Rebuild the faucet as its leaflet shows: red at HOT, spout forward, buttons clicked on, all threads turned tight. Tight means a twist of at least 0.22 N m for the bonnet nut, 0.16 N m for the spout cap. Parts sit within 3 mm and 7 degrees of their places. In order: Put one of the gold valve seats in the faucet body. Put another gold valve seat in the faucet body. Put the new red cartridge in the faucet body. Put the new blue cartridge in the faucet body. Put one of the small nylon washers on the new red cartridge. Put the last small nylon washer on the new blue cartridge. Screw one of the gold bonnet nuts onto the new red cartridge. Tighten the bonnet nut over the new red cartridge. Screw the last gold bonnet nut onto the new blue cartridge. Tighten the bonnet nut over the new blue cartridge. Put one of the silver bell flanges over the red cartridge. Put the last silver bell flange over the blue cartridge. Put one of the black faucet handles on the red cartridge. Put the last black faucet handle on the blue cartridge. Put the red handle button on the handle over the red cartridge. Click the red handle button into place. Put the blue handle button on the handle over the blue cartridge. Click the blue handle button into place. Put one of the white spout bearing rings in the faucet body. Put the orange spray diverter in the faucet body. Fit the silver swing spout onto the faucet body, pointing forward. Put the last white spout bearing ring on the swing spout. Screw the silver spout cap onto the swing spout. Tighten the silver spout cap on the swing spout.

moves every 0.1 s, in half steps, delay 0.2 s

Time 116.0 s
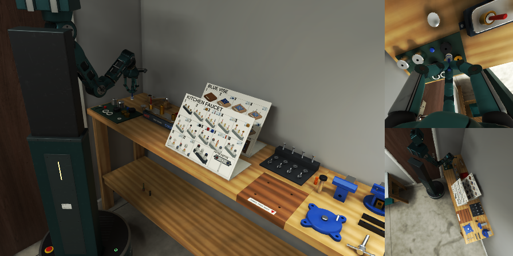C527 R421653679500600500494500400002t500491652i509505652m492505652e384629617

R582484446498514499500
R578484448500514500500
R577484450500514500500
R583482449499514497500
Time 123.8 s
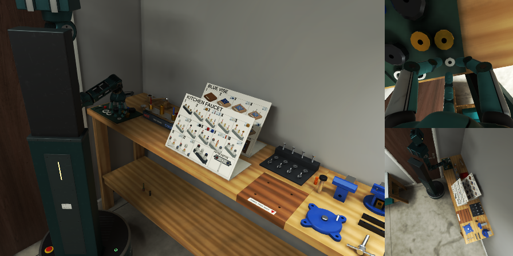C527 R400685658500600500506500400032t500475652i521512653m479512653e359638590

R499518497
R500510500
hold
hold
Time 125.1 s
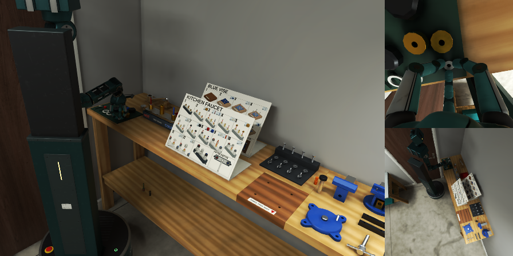C527 R400689657501600500506500400016t500483652i514508652m486508652e359638589

Rt500502499i497498498m503498498
Rt500506497i491495495m509495495
Rt500506497i491495495m509495495
Rt500507497i490494495m510494495
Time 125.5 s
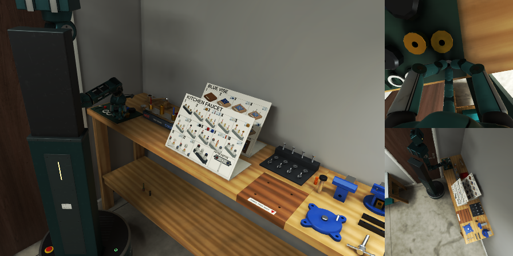C527 R400688657501600500506500400010t500487652i511507652m489507652e359638589

Rt500508496i489494494m511494494
Rt500509496i488493493m512493493
Rt500510496i487492493m513492493
Rt500511495i486492492m514492492
R498500499t500512494i485491491m515491491
R498494499499500502500i484491490m516491490
R500488500t500513493i483490489m517490489
R499482502t500514492i482489488m518490488
R500484500
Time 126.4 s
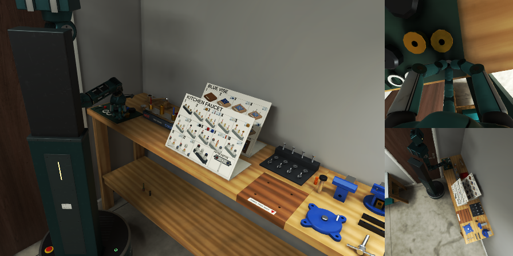C527 R400688657500600500506500400009t500487652i511506652m489506652e359638589

hold
R500498500
hold
hold
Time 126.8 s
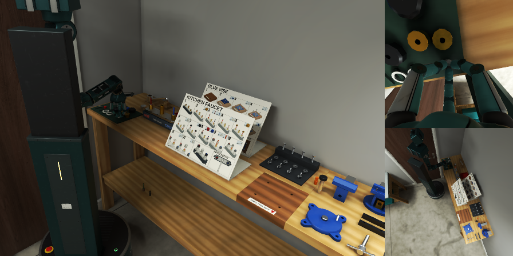C527 R400685657500600500506500400009t500487652i511506652m489506652e359638590

R502488501
R508474503
R525460509500502500500
R545452515500504500500
R565446520500506500500
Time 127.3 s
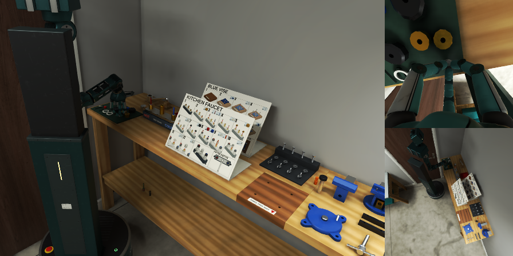C527 R401682658500600500506500400009t500487652i511506652m489506652e361638592

R575442524500508500500
R579438525500506500500
R580438523500504500500
R580438523500504500500
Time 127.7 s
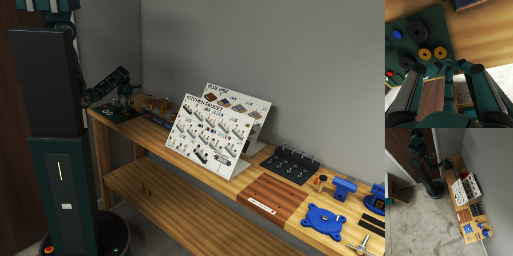C527 R415670662500600500502500400009t500487652i511506652m489506652e373636603

R580440523500504500500
R583448522
R583458522
R572472520
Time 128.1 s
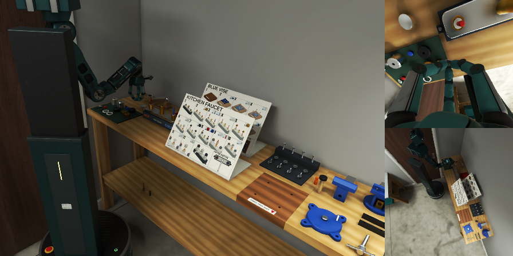C527 R432657667500600500499500400009t500487652i511506652m489506652e389629613

R555484514
R532502509
R516512505
R504512500
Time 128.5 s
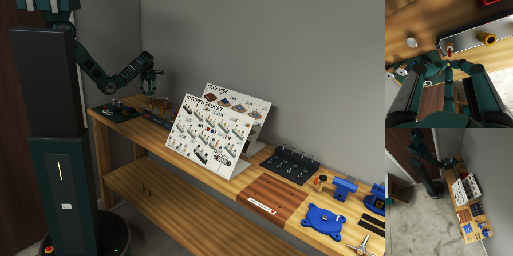C527 R446652671499600500499500400009t500487652i511506652m489506652e398623618

hold
hold
hold
R499508502
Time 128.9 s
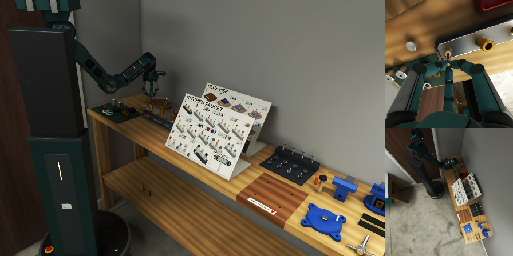C527 R447654671500600500499500400009t500487652i511506652m489506652e398623618

R499514502
R499516502
R498516499
R498524499
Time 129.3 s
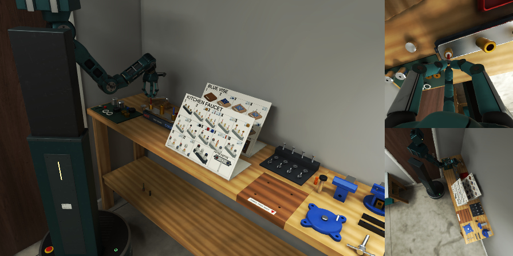C527 R447656671500600500499500400009t500487652i511506652m489506652e397623617

R500532500
R500538500
R500540500
R500532500
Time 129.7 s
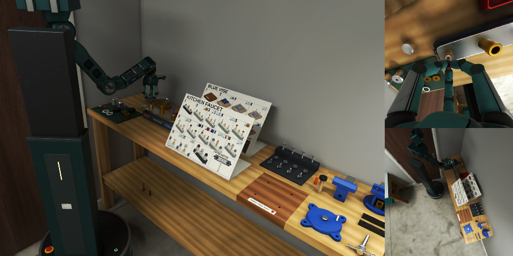C527 R447662671500600500499500400009t500487652i511506652m489506652e396624616

R500520500
R500510500
hold
hold
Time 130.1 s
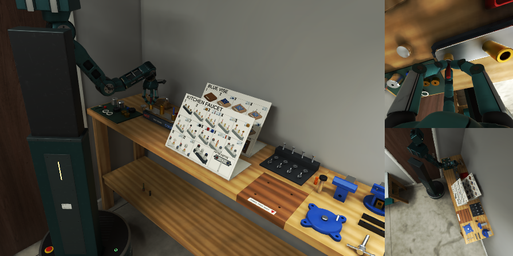C527 R447667671500600500499500400009t500487652i511506652m489506652e395625615

hold
Rt500512494i484491490m516491490
Rt500503497i494496495m506497495
Rt500492500i506503499m494503499
Rt500488501i510506501m490506501
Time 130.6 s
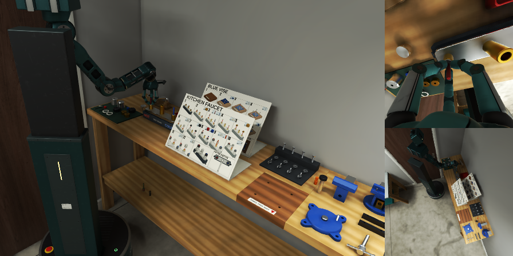C527 R447667671500600500499500400009t500487652i511506652m489506652e395625615

Rt500487502i512507502m488507502
Rt500494501i508504502m493504502
Ri503502500
hold
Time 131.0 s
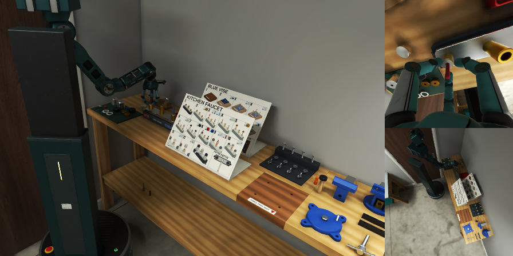C527 R447667671500600500499500400033t500474653i521512653m479512653e395625615

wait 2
R500486500
R500470500
R500456500
R498450499500502500500t500504500i498499500m503498500
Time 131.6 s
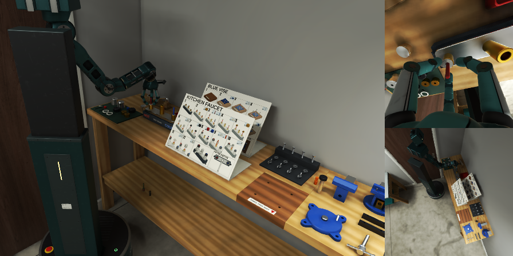C527 R447665671500600500499500400034t500475653i522513652m478512653e396625616

R494450501t500506500i496498500m505497500
R488454504t500506500m505497500
R466472512500498500500t500506499i496498500m505497499
R443492518500496500500t500504500i496498500
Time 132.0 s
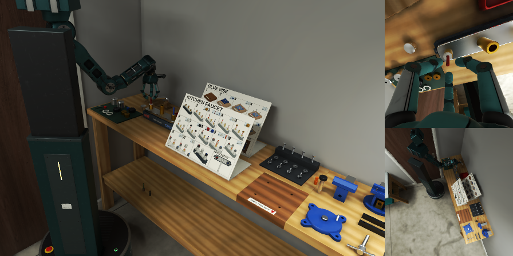C527 R446655671500600500498500400027t500479653i520511652m481511653e397623617

R419508526499494502500t500501500i499500500
R406514532499494502500t500504498i495497497m506496497
R400522538500492500500t500501500i498499500m501499500
R403526540500492500500t500504498i495497498m504498498
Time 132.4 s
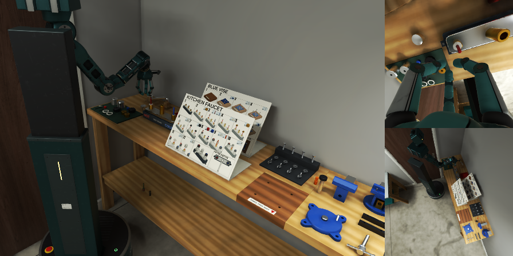C527 R433654676500600500501500400018t500483653i516509652m485509652e389627618

R404528543500490500500t500508497i491495496m508495496
R405528544500490500500t500498501i500500501m498501501
R405528544500490500500
R405528544502490501500
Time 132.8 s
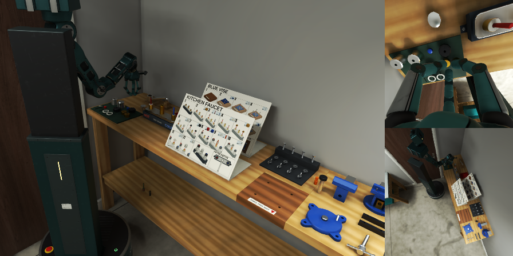C527 R412659684500600500508500400004t500490650i509505649m492505649e378631618

R403530540502490501500
R402532535500490500500
R401532529500490500500
R399532523502490501500
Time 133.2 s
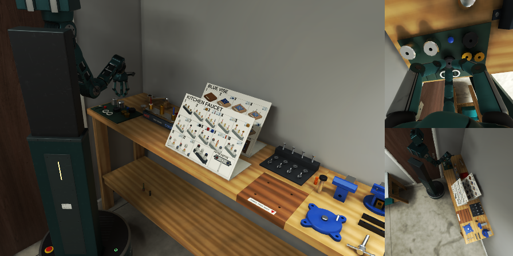C527 R392666693501600500515500401015t500484653i513508652m486508652e370632619

R400534519502490501500
R401534517502490501500
R409532516500492500500
R420530513501492503500
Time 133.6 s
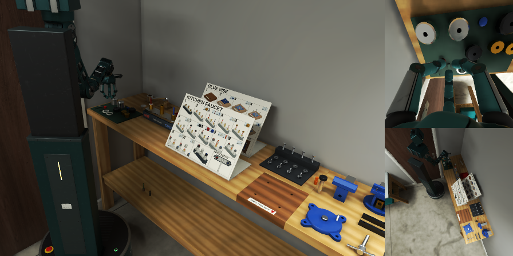C527 R371673698501600500523500403015t500484653i513508652m486508652e363633618

R446522510504496512500
R473514504506498520500
R494510501507500526500
R503506499507500526500
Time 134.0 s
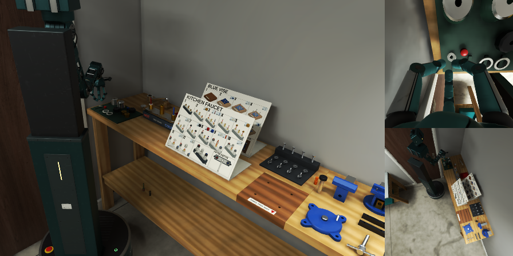C527 R356678701496600501527502404015t500484653i513508652m486508652e360633618

R503502499504500517500
hold
hold
hold
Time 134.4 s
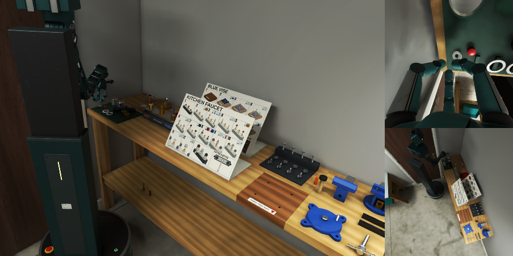C527 R356679701481598505526509404015t500484653i513508652m486508652e362634616

hold
hold
hold
hold
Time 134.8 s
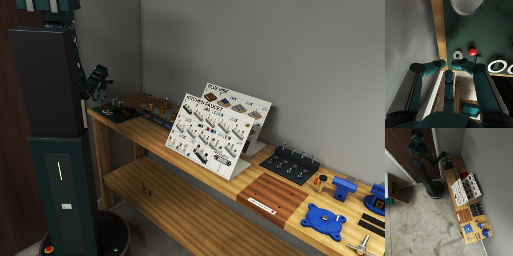C527 R355679701481598505526509404015t500484653i513508652m486508652e362634616

hold
R500512500
R501522498
R503526499
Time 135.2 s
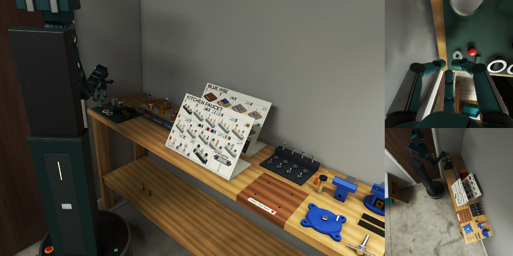C527 R355680701482598505526509404015t500484653i513508652m486508652e362634616

R503524499
R502520501
R500516500
R500508500
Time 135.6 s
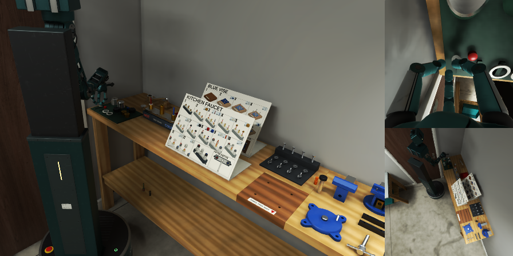C527 R356685701481598504526509404015t500484653i513508652m486508652e362634616

hold
hold
R503504502i501501501
R506504506i502501501
